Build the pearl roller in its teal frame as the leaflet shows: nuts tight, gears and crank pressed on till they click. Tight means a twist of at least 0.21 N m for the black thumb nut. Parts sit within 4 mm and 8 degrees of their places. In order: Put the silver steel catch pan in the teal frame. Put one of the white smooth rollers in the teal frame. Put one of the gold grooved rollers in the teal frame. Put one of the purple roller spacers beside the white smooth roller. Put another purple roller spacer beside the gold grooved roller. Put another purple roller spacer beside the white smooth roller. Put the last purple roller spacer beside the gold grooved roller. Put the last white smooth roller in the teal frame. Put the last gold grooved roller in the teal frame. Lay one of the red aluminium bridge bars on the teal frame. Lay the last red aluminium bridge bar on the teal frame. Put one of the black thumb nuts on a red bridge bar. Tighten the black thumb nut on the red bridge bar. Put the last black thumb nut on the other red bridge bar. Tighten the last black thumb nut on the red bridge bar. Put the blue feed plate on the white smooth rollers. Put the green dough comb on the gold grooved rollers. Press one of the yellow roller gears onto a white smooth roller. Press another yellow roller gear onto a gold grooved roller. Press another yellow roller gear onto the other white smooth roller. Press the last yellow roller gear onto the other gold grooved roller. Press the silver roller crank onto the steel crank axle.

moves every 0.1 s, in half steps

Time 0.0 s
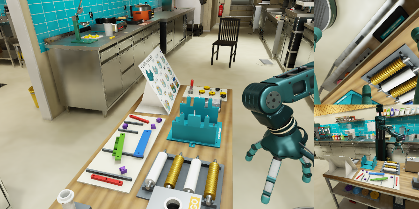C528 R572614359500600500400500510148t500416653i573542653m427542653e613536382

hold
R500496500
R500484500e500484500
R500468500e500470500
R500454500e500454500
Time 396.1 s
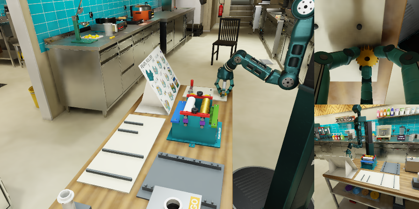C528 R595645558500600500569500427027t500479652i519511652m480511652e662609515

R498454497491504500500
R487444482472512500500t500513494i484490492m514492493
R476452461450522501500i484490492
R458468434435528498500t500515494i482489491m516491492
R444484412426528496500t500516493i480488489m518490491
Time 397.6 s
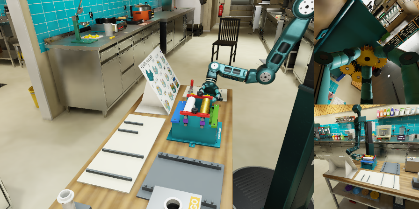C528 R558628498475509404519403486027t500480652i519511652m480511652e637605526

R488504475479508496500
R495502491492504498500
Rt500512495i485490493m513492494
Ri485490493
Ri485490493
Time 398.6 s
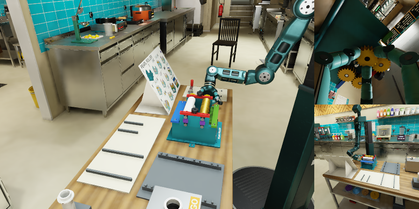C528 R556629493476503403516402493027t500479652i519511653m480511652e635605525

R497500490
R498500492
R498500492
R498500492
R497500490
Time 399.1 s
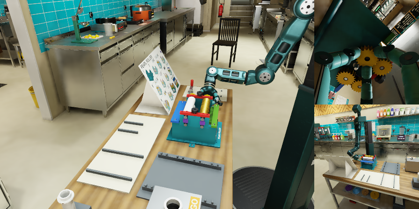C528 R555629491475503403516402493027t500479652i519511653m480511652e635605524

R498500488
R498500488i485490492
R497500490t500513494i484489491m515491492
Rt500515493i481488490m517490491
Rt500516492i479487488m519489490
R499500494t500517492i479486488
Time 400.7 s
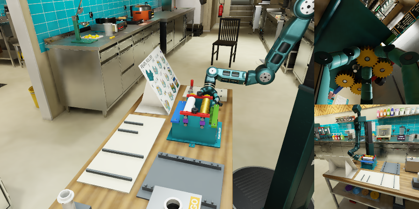C528 R555629490475503403516402493029t500478653i520512653m480512652e635605524

Rt500498500i501501500m499501500
Rt500498500i502501500m498501500
Rt500497500m498501500
Ri502501500m498501500
hold
Rt500499500m500500501
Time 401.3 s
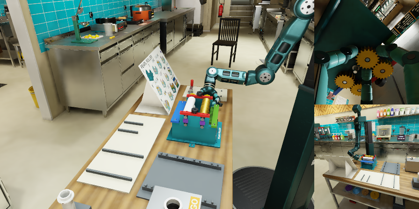C528 R555629489476503403516402493036t500475653i523513653m477513652e635605524

R501500506t500499500
R508500527
R512498550505498502500i500500499
R509494573528488505500
R500488590553478509500
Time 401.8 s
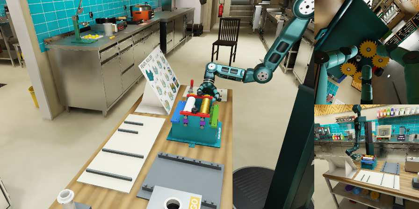C528 R557628501480515403519404481036t500474653i523513652m477513653e634604527

R490482604569470509500
R482478615577468510500
R477474618579466510500
R477472618579466510500
R478470616580468508500
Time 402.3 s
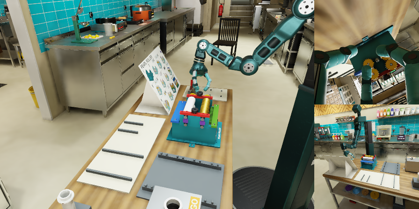C528 R553624532500573432540437433036t500474653i523513652m477513653e618595535

R478470616580468508500
R478474611582468507500
R480478603579468506500
R483488588574470504500
R487500567566474504500
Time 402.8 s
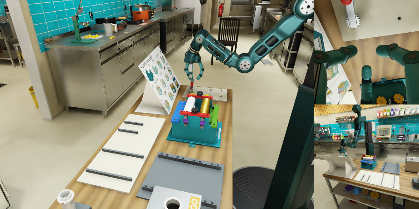C528 R548620560507600493562490422036t500474653i523513652m477513653e611591533

R492512543552478503500
R498516524538484502500
R500512512522492502500
hold
hold
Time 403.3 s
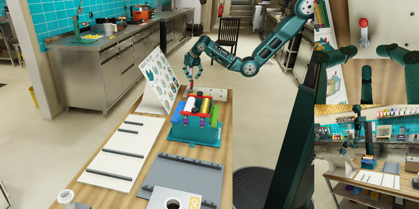C528 R548622565505598517569509428036t500474653i523513652m477513653e615595528

hold
hold
R497518502t500499500m499500500
R493538504
R494554506
R497560506
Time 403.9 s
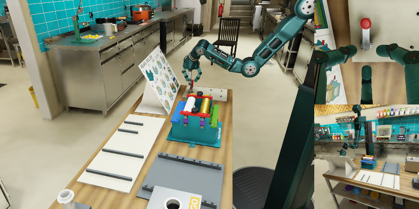C528 R547629566505598517569509428037t500473653i523513652m477513653e616596528

R499558507
R500550504
R502538503
R501528502
R501514502
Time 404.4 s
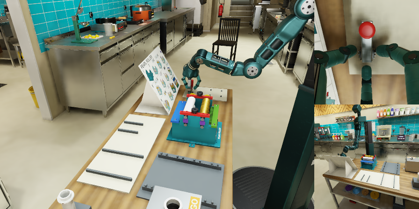C528 R547641567505598517569509428038t500473653i523513652m477514653e618597527

hold
R500500500
hold
Rt500503500i498499500m503498500
Rt500506500i496498500m505497500
hold
Rt500506500i496498501m505497500
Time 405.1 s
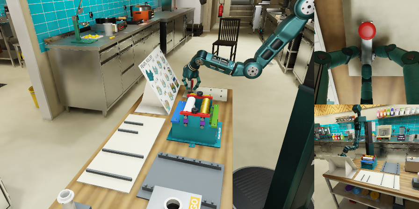C528 R547642567505598517569509428029t500477653i521512652m480511653e619597527

Rt500506500i496498501m505497500
Rt500506500i496498500m505497500
Rt500506500i495497500m505497500
Rt500501499i494497499m501499499
Rt500505497i493496496m507496496
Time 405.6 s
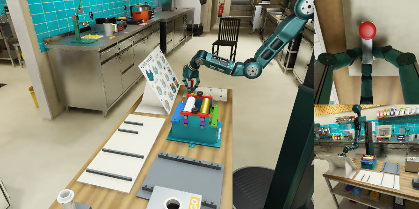C528 R547642567505598517569509428020t500483653i517510654m484509653e619597527

Rt500512494i485491491m516491491
Rt500516492i482490489m519489489
Rt500515493i483490490
Rt500514493
Rm517490490
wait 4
R501498502
hold
hold
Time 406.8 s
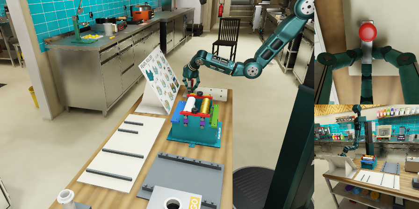C528 R547642567505598517569509428017t500484652i515509652m486508652e619597527

hold
R500478500
R498458497495498503500
R494458478477496513500
R492472454457496522500t500514493i483490490m518489489
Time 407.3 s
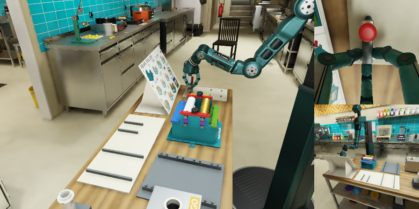C528 R546635564499600506569505428017t500484652i515509652m486508652e619597528

R490484425444494527500t500516492i480489489m520487487
R489490403438492528500t500518490i478487486m522486484
R496488390434492526500t500519490m523485484
R501484387435492523500m523486484
R506482389436494520500i477487485m522486485
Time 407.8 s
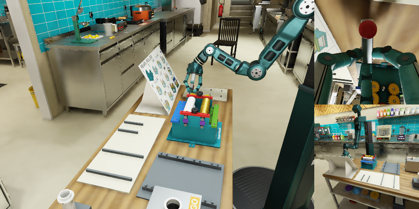C528 R544631537478585453575484436015t500485652i515509652m488507651e626601529

R511486388432494518500m520487486
R518490389428496515500
R522494391429496512500
R525498406431498509500
R522502421438500505500i477486485m519488487
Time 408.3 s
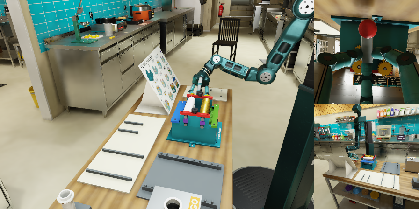C528 R548627509473541413580460456014t500485652i515509652m488507651e637605526

R515506441451502502500
R508508457463502500500t500516492i480487488m516489490
R503508477479500500500t500514493i482488489m514490491
Ri484489490m513491492
Ri484489490m513491492
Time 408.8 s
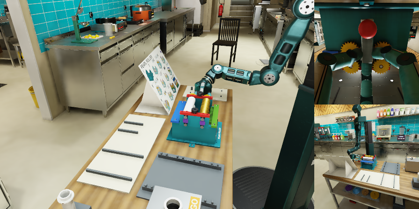C528 R550628501472520406580452466015t500484652i516509652m488507651e641606524

Ri484489490m513491492
Ri484488490m513491492
R498498497496500500500i484488490m513491492
R497498495491500500500i484488490m513491492
R496500493i484488490m512491492
R497500490i484488490m512491492
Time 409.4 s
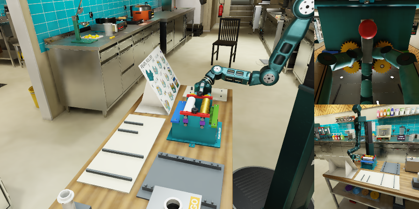C528 R549628500472516405580450468015t500485652i516509652m488507651e641606524

R496498489i484488490m512491492
R496500489i484488490m513491492
R497500490i484488490m513491492
R498500492i484487490m512491492
R498500492i484487490m512491493
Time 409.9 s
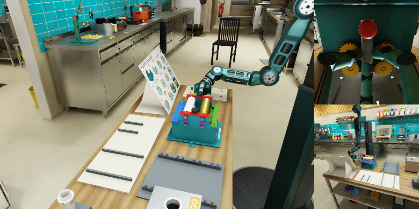C528 R548628497472516405580450467015t500485652i516509652m488507651e640606523

R499500489i484487490m512491493
R499500489i484487490m512491493
R498500492i485487490m512491493
Ri483486489m513490492
Rt500516491i481485487m516489490
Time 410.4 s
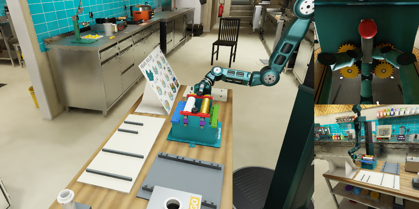C528 R548628496472516405580450467015t500485652i516509652m488507651e641606523

Rt500518490i479483485m518488488
Rt500519490i478483484m519487488
Ri478483484m518488488
R498498492i478483484m518488488
R495500487i478483484m518488488
R495500482i478482484m517488489
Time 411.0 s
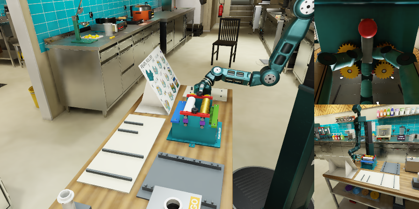C528 R548628495472516406580451467014t500485652i515509652m489506650e640606523

R494500481t501519490i478482485m517488490
R493500476i479482484m516489490
R493502476i479482484m515490491
Rt500518490i477487485m518490488
hold
hold
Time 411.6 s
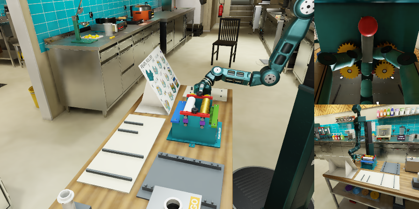C528 R547627495471516406581451467012t500485651i516509651m491505649e640606522

hold
R493502476
R492504474
R492504473
R492504470
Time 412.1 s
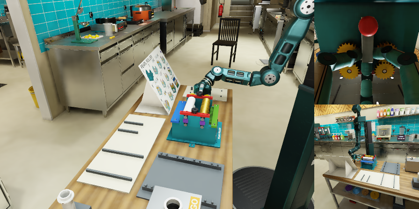C528 R547627495472517406581451467012t500485651i516509651m491505649e640606522

hold
hold
R495502491502500499500
hold
hold
hold
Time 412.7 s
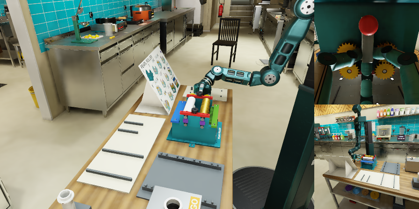C528 R547627495472518406581451467012t500485651i516509651m491505649e640606522

R497502490
R497500499
hold
hold
hold
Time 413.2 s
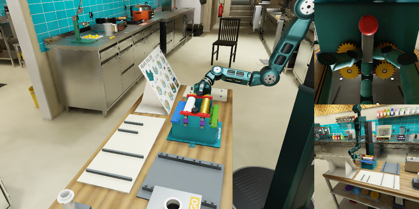C528 R547627495472518406580451467012t500485651i516509651m491505649e640606522

R500500500
hold
hold
hold
Rt500513494i483490491m513493492
Rt500504498i495497498m504498498
